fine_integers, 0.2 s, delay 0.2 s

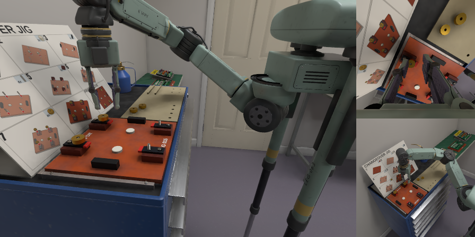R 683 144 88, 0 0 -100, -88 -48 0, 33. Base. Camera 448 582 260, 9 -90 -43, -99 -11 3
68306,14385,8775,-27001,16011,30,3330,0,0,0

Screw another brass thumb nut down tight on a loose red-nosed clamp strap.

67295,10864,8720,-31069,4297,26,3331,-19,-16,0
